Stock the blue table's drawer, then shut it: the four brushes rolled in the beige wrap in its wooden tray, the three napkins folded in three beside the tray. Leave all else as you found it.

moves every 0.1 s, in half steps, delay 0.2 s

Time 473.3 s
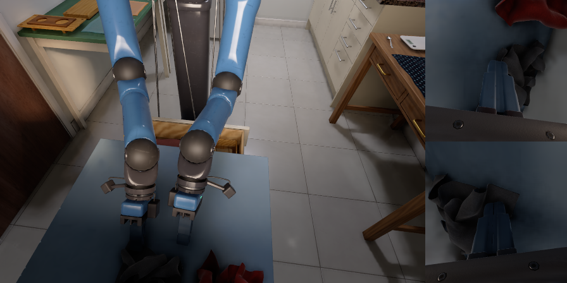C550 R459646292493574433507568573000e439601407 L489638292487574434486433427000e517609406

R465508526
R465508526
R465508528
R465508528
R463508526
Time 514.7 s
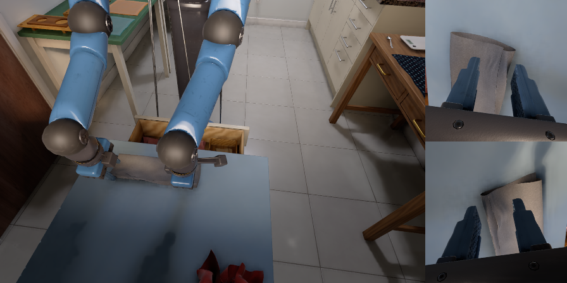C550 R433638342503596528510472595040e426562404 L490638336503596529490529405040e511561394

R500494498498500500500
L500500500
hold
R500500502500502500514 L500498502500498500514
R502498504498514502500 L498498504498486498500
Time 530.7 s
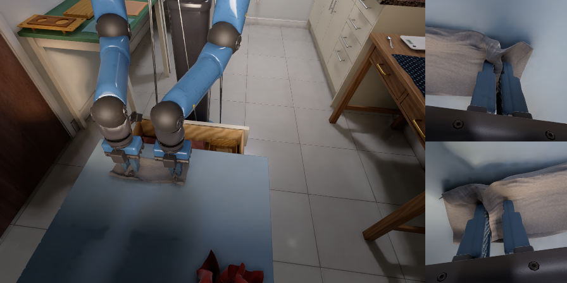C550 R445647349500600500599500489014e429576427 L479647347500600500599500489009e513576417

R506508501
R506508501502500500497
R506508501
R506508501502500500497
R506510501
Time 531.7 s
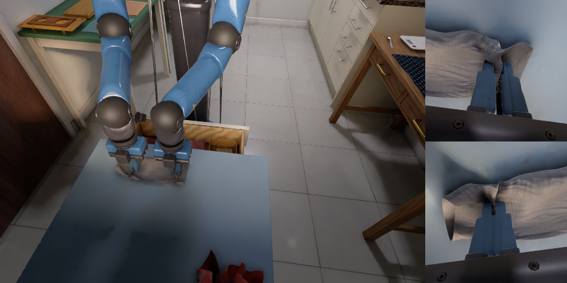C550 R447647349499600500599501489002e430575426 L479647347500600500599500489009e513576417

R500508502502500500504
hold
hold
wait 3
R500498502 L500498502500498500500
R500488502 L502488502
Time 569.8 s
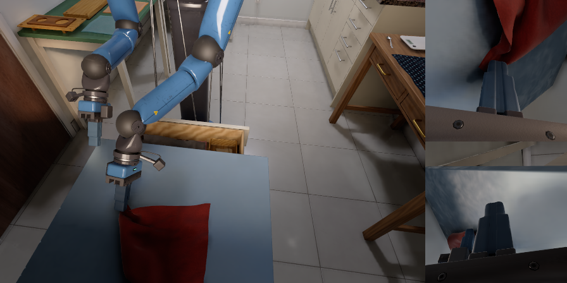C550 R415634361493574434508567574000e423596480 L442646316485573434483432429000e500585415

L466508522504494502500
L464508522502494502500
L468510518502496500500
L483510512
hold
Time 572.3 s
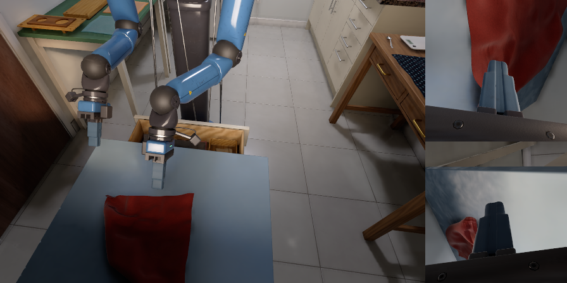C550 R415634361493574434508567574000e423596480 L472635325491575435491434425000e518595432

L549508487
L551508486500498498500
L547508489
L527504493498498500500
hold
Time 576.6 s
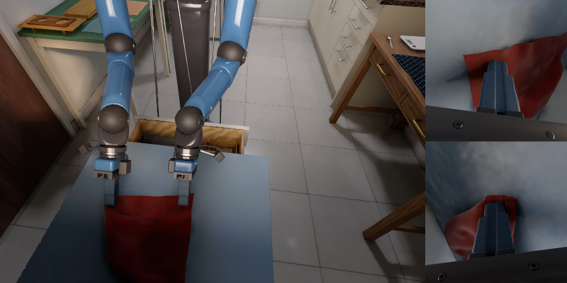C550 R436646319493574433507568573000e427593437 L486646320493574433492433426000e521595432

R498506504 L500510504
R497506512 L501510506
R494508523 L501508512
R493508531 L502508520
R492508537 L503508524
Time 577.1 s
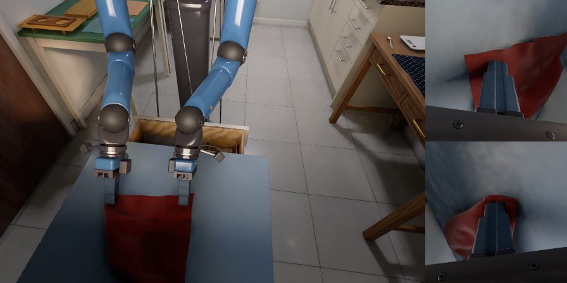C550 R436646321493573432507568573000e426594439 L486646320493574433492433427000e521595433

R492508539 L503508524
R490508537 L502508522
R492508537 L502508522
R494508539 L503510528
R499508544 L504510538
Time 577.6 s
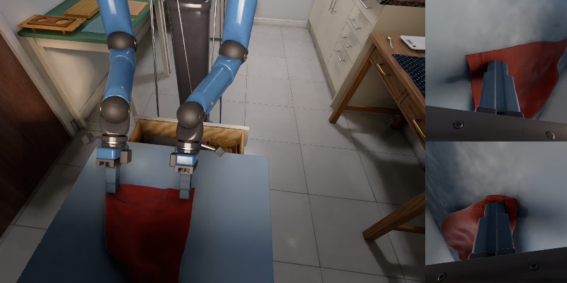C550 R434646331493573432507568573000e425596449 L487646326493574433492433426000e523596438

R503508548 L507508546
R503508548 L507508549
R503508546 L505508548
R505508546 L505510548
R505508546 L505510548
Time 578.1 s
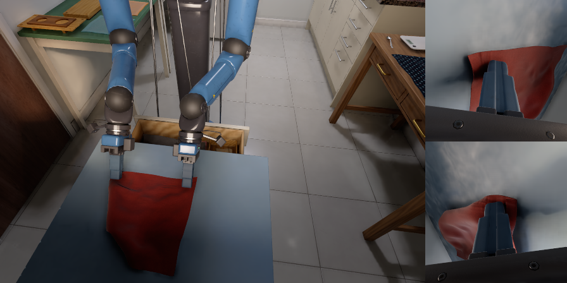C550 R434646342493573432507568573000e423597460 L488646336493574433492433427000e527597448

R503508548 L505510548
R503508548 L505510548
R505508548 L507510547
R505508546 L507508547
R503508546 L507508547
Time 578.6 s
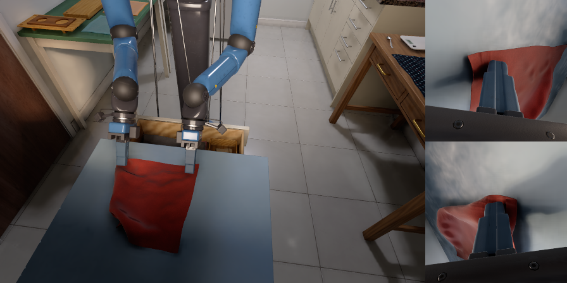C550 R436646354493573432507568573000e420597472 L489646348493574433492432427000e533597458

R503508548 L505510546
R503508548 L505508548
R505508546 L507508547
R503508544 L507508546
R502508538 L504508538
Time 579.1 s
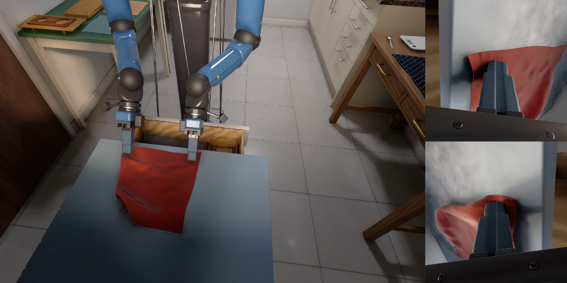C550 R437646366493573432507568573000e416595482 L490646360493574433492433427000e540596466

R501508530 L503508528
R502506518 L502508518
L503508510
hold
R498506502
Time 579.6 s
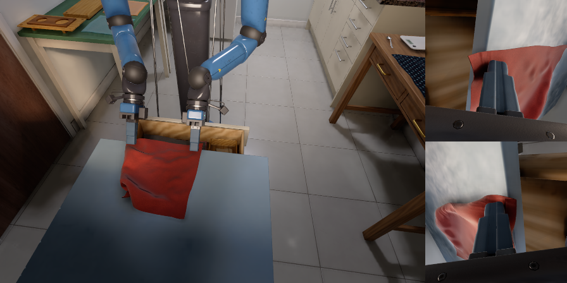C550 R438646373493573432507568573000e413594487 L491646368493574433492433427000e544594470

hold
hold
R498504502504500500500 L502502502
R498502502 L502496502
R498500502504502500500 L502490502502500502500
R499498506 L500486502
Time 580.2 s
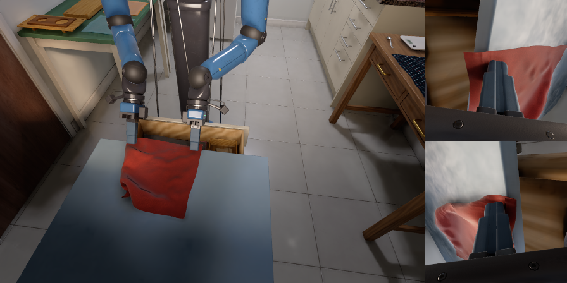C550 R438646373493574433507567574000e413594487 L491646368493574434492433426000e544594470

R500498514 L500490502
R500500522498500500500 L500492504498500500500
R503500526 L500494504
R503500528498500500500 L500496504498500500500
R501502526 L500496504
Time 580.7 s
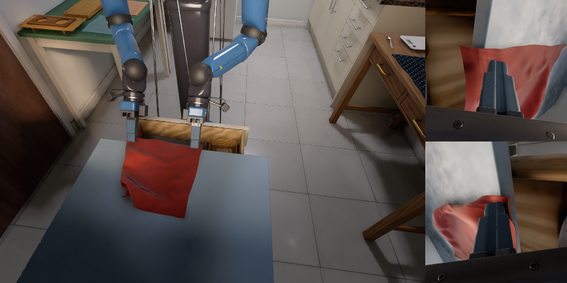C550 R438646377493574434508567574000e411593490 L492643369493574433493433426000e544594471

R501502526498500500500 L500496504498500500500
R503500526 L500496504496500500500
R503502524496500500540 L501496506496500500540
R500502518492500501500 L501496512494500501500
R499500512490500501500 L502498516490500501500
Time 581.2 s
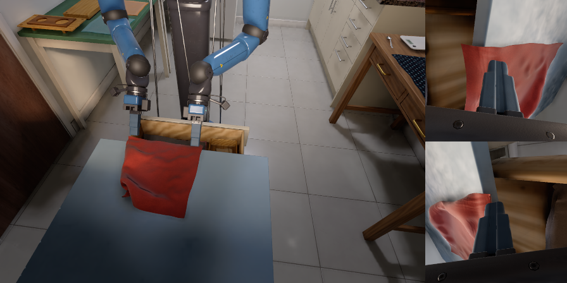C550 R438646384492573432508568573000e405590494 L492642370492573432493431428000e546593472

R501498510490500501500 L502498518488500501500
R501500508490500501500 L504498520488500501500
R501500508488500501500 L504498520490500501500
R501498510488500501500 L504498518490500501500
R499500510488500501500 L502498518488500501500
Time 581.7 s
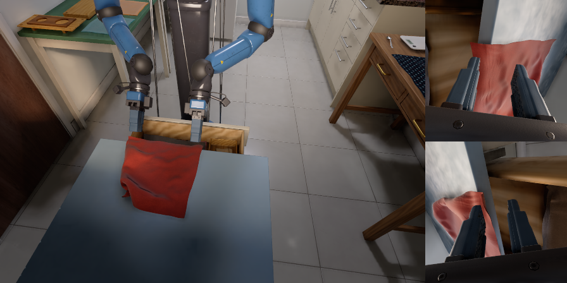C550 R439646388492565425507576565040e400588496 L493641375492565425494424435040e553591475

R499500508488500501504 L502500520488500499504
R501500506490500501500 L504508518490500501500
R502504504492500499500 L504516514490500501500
R500506502492500501500 L504520514490500501500
R498504502490500501500 L502520516492500501500
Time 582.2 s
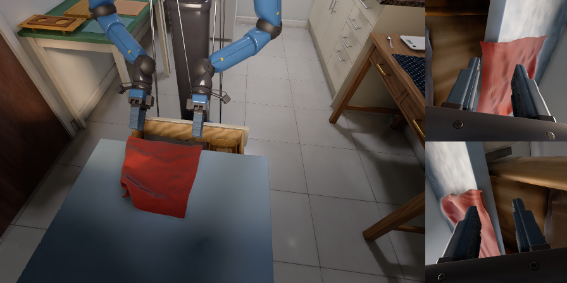C550 R439646390491558419506581558044e395587495 L493642379491558419494418442040e560589475

R498504502490500501500 L502520516492500501500
R500504502492498501500 L504516514492500501500
L503510508
hold
hold
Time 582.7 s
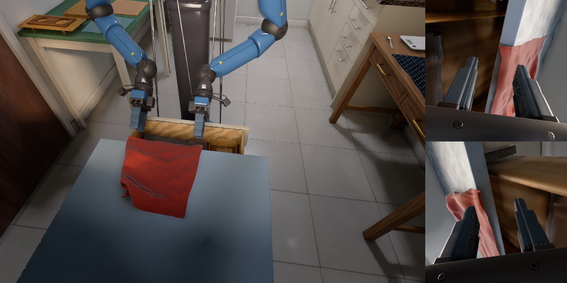C550 R438647390491551415505586551044e393587494 L494647383491551414495414449044e563588472

R500500498 L500500498
R499500488 L499502490
R498500478498502500500 L498504480498500500500
R499498472 L497504476
R499498472 L499504476
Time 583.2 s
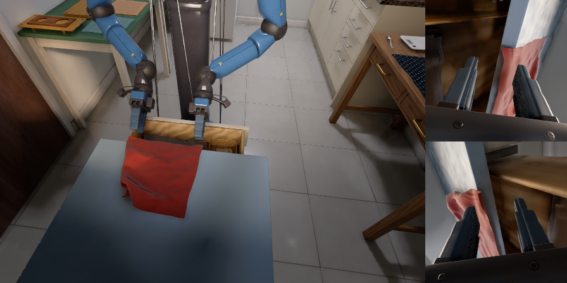C550 R438647388491551414506586550044e395588494 L494648381491551414495414450044e561589472

R497500472 L499504476
R497500472498500500500 L497504476498500500500
R497498474 L498502478
R497498476 L498502478
R499500476 L497500476
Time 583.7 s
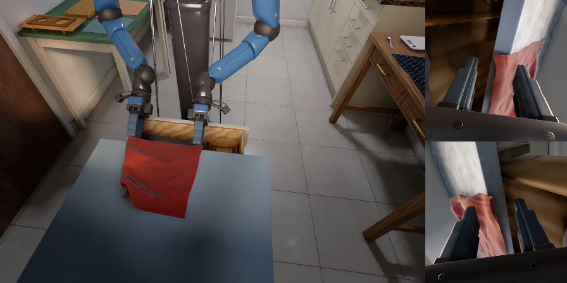C550 R438647380490550414505587549044e402590494 L493649374491550414495413451044e555591474

R498500478 L497500476
R498498486 L498500486
R500500496500500500494 L500498496500500500494
R501500506 L501496506
R501500510 L501496510
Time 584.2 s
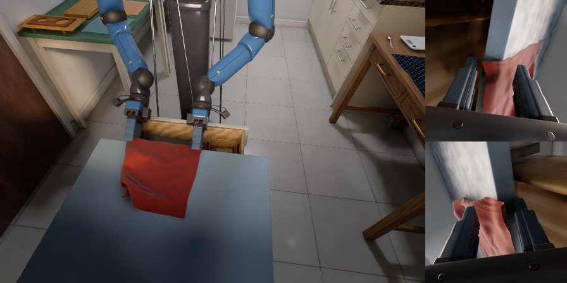C550 R437647376491550414506587550044e406591492 L493649370491550414495413451044e551592473

R501500508 L501496508500500500494
R500500504 L501496506
R500500504500500500494 L500498504500500500494
R500500504 L500498504
R500500502500500500494 L500498504500500500494
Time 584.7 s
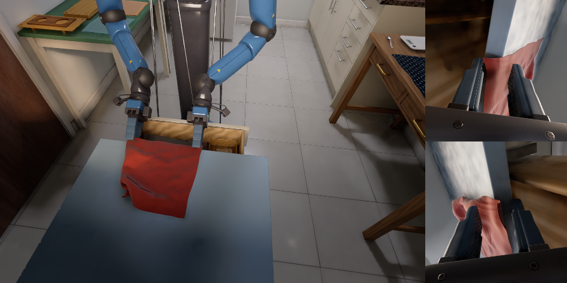C550 R437647377491550414505587550032e405591493 L493648372491550414495413451026e553591474

R500498502 L500498502
R500500502500500500494 L500498502500500498494
R500500502 L500496502
R500500502500500500494 L500496502500500500495
hold
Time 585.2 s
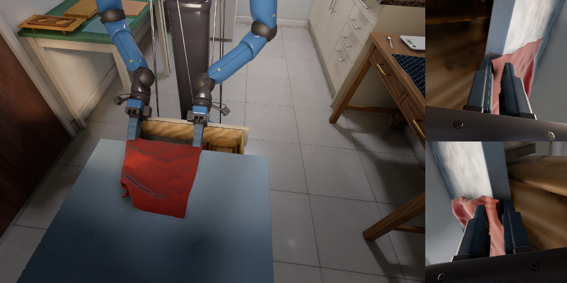C550 R437647378491550414505587550020e404591493 L493648372491550414495413451014e554591474

R500500502500500500495 L500498500500500500497
L500498500
R500500500500500500497 L500500502500500500497
hold
R500502500500500500497
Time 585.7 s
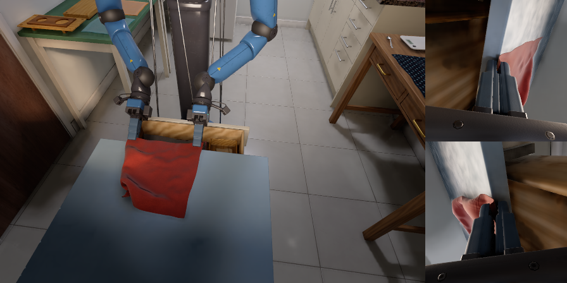C550 R438647378491550414505587549002e404590493 L493647372491549413495413451002e554591474

L502504500502500500504
R500504502502500500500
R500504502502500500504
hold
hold
hold
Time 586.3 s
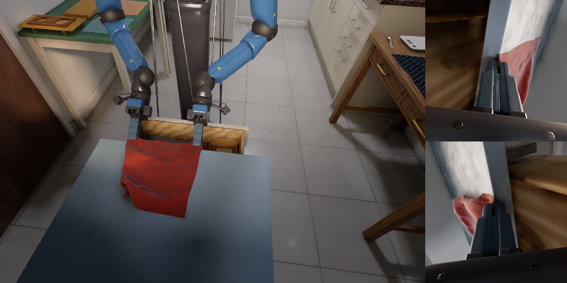C550 R438647378490549413505587549002e404590493 L493647373491549413495413451002e554591474

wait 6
R500500500 L500498500
R500486500e502482500 L500486500e500482500
R498468500e502464500 L502468500e498464500
R500454500e500456500 L500454500e500456500
R500452502e500458502 L500452500e500458502
R500456500e500460500 L500456500e500460500
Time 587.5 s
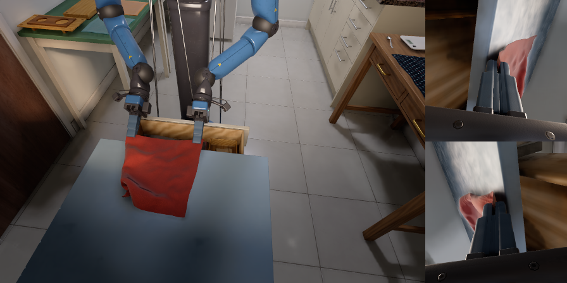C550 R438640378491550414505587549002e404584493 L493640373491550414495413450002e554585474

R500470500e502462498 L500468500e498462498
R500486500e502476498 L500486500e498476498
hold
hold
hold
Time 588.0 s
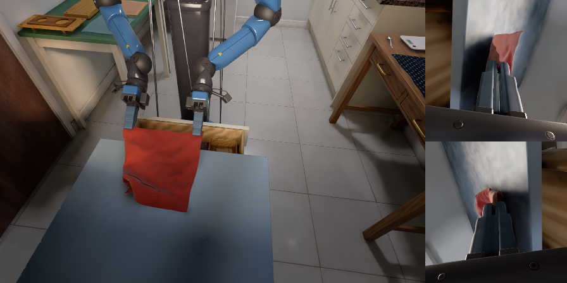C550 R438634378491550414505587549002e404577493 L493634373491550414495413450002e554577474

hold
R500484502504500500500 L500482502502500500500
R500468504506500499500 L500468504506500499500
R501464506508500499500 L500464504508500499500
R501464506506500499500 L500464504506500499500
R500464504506500499500 L500464504506500499500
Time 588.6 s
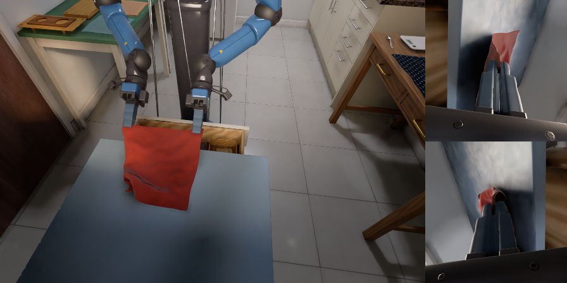C550 R438629379491552415506585552002e403576494 L493629373491552415494415448002e555577475

R500464504508500499500 L501464506508500499500
R498464504508500499500 L501464506508500499500
R499464506506500499500 L500464504506500499500
R501464508508500499500 L501464506508500499500
R501462508510500499500 L501462508510500499500
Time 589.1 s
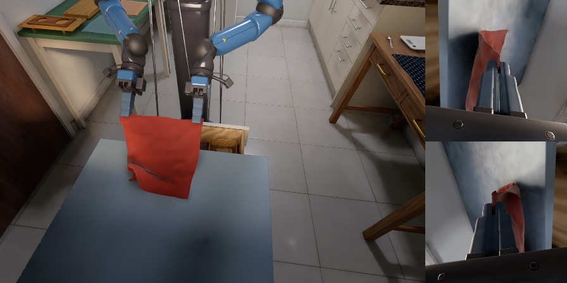C550 R438619380491558419506581558002e403575497 L493619374491558419494419442002e556576477

R501462508510500499500 L503462510510500499500
R501464510510500499500 L501464510510500499500
R501464510510500499500 L501464510510500499500
R501464510510500499500 L501464510510500499500
R501464510510500499500 L501464510510500499500
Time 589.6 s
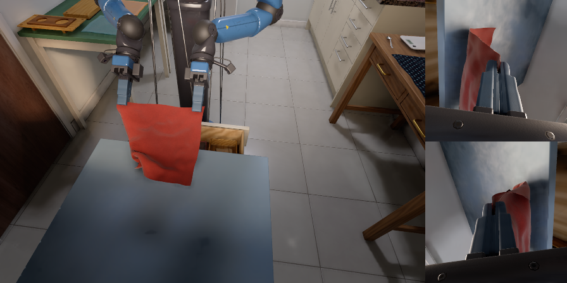C550 R438609383492565425507576565002e403575496 L494609377492565425493424435002e555576477

R501466512512500499500 L501466512512498499500
R502468514516500498500 L502468514516498498500
R502472516518502498500 L502472518518500498500
R502474520520500498500 L502474518520500498500
R502474520522500498500 L502476520522500498500
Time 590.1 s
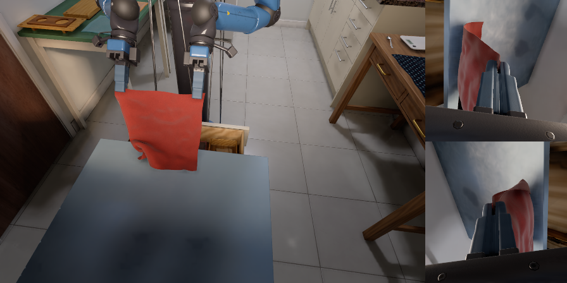C550 R438600386493574433508567574002e406577493 L494600381493574433493433426002e552578474

R502476520522500500500 L500474520522500498500
R502478518520500500500 L502476518520500498500
R501486510514500498500 L501486512514500498500
L500496504
R500500502
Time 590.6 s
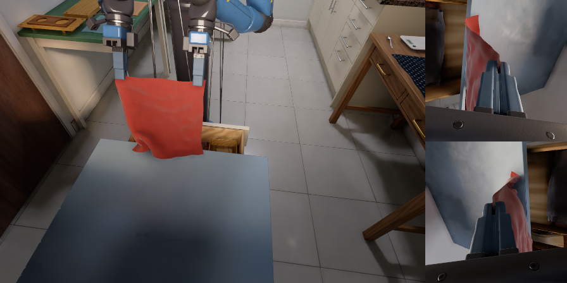C550 R439593392494585448509552585002e411580485 L495593386494585448491447415002e545581469

hold
hold
hold
hold
hold
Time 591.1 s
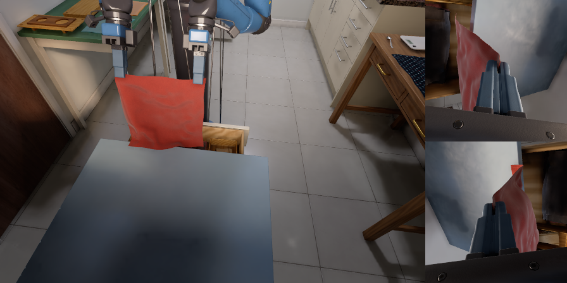C550 R439593392495586449509551585002e411580485 L495593386495586449491449415002e545581468

hold
R500498500
hold
hold
R500500500
